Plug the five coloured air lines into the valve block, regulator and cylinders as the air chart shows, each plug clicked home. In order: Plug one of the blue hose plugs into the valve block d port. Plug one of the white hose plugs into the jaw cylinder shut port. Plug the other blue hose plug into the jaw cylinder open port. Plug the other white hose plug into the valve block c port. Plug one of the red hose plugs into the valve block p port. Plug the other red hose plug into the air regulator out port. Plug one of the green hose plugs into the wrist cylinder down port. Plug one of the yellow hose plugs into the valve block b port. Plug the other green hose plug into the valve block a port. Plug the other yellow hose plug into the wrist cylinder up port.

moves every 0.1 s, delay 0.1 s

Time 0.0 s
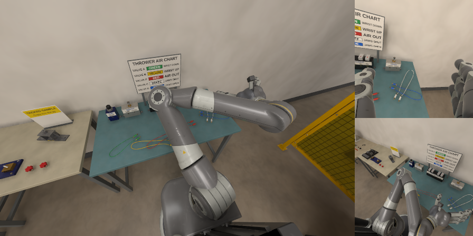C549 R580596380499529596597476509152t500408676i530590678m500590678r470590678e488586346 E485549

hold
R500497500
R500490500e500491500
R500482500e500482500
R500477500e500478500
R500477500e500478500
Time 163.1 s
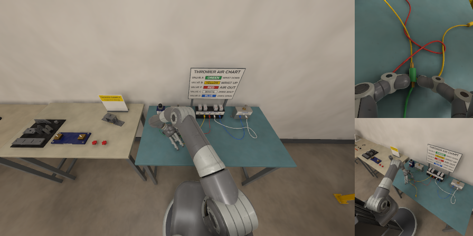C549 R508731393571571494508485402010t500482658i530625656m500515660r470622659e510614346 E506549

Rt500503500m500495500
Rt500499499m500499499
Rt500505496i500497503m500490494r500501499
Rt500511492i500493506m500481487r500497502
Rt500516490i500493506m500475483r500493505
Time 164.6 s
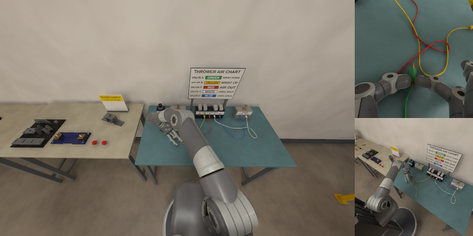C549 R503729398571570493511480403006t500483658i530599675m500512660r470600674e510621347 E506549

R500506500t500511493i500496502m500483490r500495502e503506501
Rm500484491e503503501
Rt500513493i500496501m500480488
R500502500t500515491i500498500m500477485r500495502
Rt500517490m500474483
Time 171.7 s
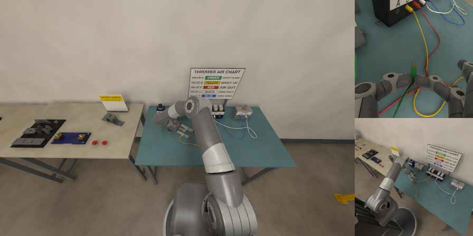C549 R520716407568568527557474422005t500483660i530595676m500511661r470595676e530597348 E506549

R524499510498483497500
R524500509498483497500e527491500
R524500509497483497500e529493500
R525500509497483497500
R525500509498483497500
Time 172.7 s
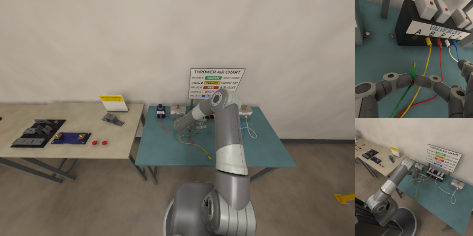C549 R546716420547564560588458477005t500483660i530595676m500511661r470595676e560589345 E506549

R521504518500485497500
R517506518499488497500
R512507516500492498500
R507506513500495500500
R503505510
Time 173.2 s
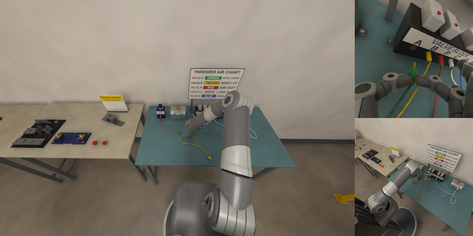C549 R555720429536563569588453497005t500483660i530595676m500511661r470595676e568592345 E506549

R501503506
R500502502501500500500
hold
hold
Rt500523484i500506497r500507496
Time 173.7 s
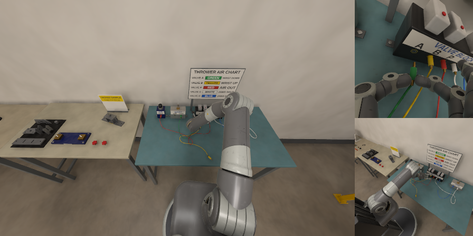C549 R556721432535562570588453498005t500483660i530595676m500511661r470595676e568594345 E506549

Ri500517491r500518490
Ri500518490r500518489
Ri500517489r500517488
Ri500516488r500517487
Ri500513490r500512491
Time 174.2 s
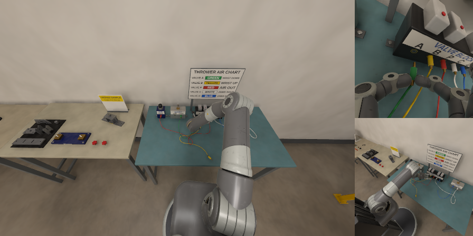C549 R556721432535562570588453497005t500483660i530617663m500512661r470618662e568594345 E506549

Ri500509493r500508494
hold
hold
R500500503499498500500
R501500507498497500500
R502499512497497500500
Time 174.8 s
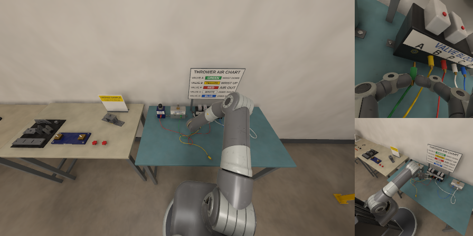C549 R556721433534563570588453500005t500483660i530625657m500512661r470624657e568594345 E506549

R501499514497496500500
R501499513
R501500510e503505501
R500500509
R501499509501501500500
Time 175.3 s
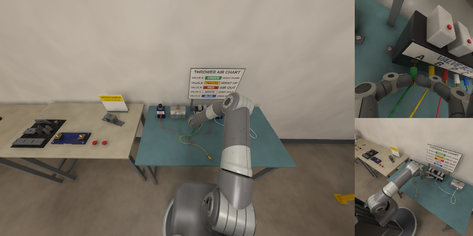C549 R556721439531565569588453505005t500483660i530625657m500512661r470624657e569595346 E506549

R501498509502503500500
R502498511502504500500
R502498512502503500500
R502497514
R502498514
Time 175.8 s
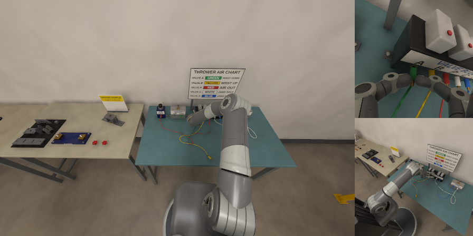C549 R556721443534564569589454500005t500483660i530625657m500512661r470624657e567597347 E506549

R502499513
R502498510
R502498509
hold
hold
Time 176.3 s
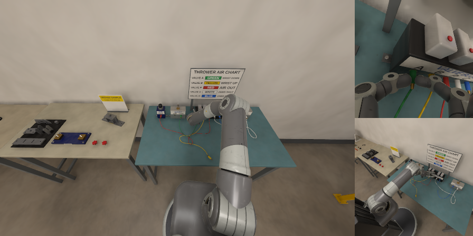C549 R556721445534564569589454500005t500483660i530625657m500512661r470624657e566598348 E506549

R501498506
R501499504
R500499502
R500499500
R500499499
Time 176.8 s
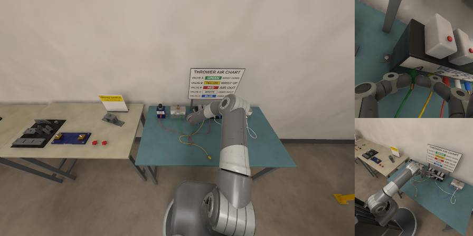C549 R556720444534564569588453500005t500483660i530625657m500512661r470624657e566597347 E506549

hold
R500499499
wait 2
Rt500512492i500501499m500482489r500501499
R500499500t500500499i500501500m500499500r500501500
Rt500498500m500501500
Rt500497500m500503500
R500500500t500496500i500499501m500505500
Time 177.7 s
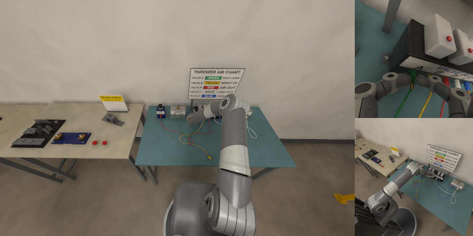C549 R556720444534564569588453499006t500482660i530624657m500512662r470624657e566597347 E506549

Rt500493499i500501500m500509499
Rt500495498
Rt500497498
Rt500500499
hold
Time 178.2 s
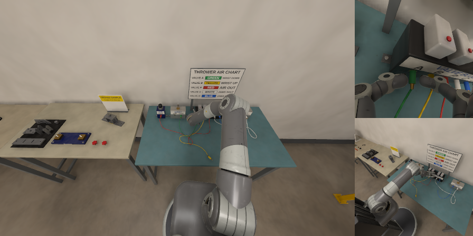C549 R556720444534564569588453499021t500476658i530624658m500521661r470625657e566597347 E506549

R499498498
R497495495
R496492491
R495490487500502500500
R495488483500505500500
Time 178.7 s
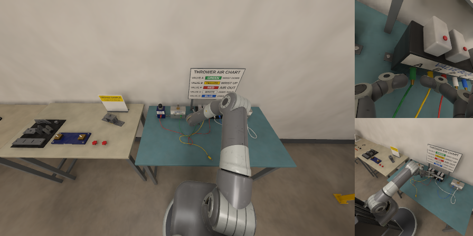C549 R554717440535564569588453498021t500477658i530623658m500521661r470625657e565593346 E506549

R494487481500508501500
R496487480500513501500e491488497
R498488479500516502500
R499490479500518502500
R500490479500519502500
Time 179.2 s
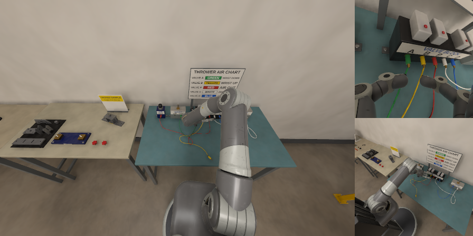C549 R553710429548565559587457476021t500477658i530623658m500521661r470625657e560586344 E506549

R499490478500519502500
R500490478501519502500
R500492479501520502500
R500493479500520501500
R500496479501519501500e488501501
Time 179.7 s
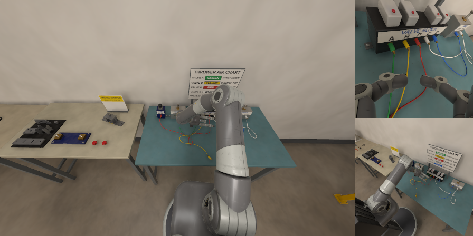C549 R554705416563566540575462446021t500477658i530623658m500521661r470625657e552582343 E506549

R500498479502519501500e490503502
R501500479502520501500
R500500479502519501500
R500500479502519501500
R501500479502519501500
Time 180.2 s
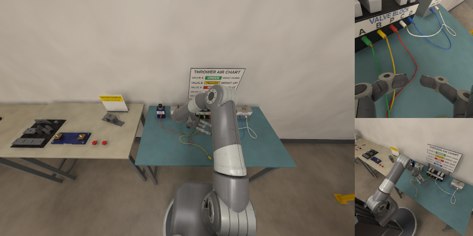C549 R554705403572567519551467421021t500477658i530623658m500521661r470625657e546582343 E506549

R501500479502519501500
R501500479501519501500
R501500478501519501500
R502500479502520501500e499502501
R501500479502520501500e501502501
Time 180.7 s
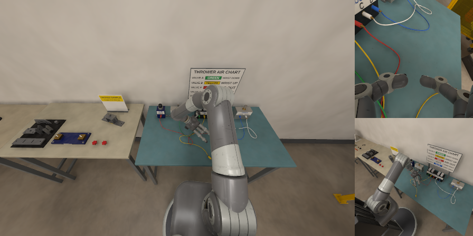C549 R555705391573568495520472406021t500477658i530623658m500521661r470625657e543582343 E506549

R501501479502519501500
R502500479502519501500
R502500479502519501500
R502502479502519501500
R502504479502519501500
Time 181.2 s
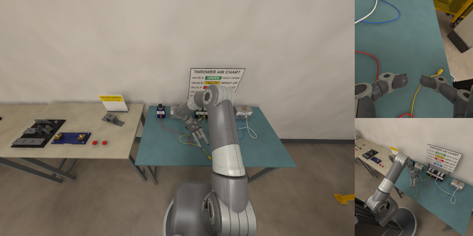C549 R555705378565571473486476404021t500477658i530623658m500521661r470625657e544581343 E506549

R502507479502518500500
R502510479502518500500
R502513478502519499500e513507503
R503514478502519499500e522510504
R503515478502519499500e526511503
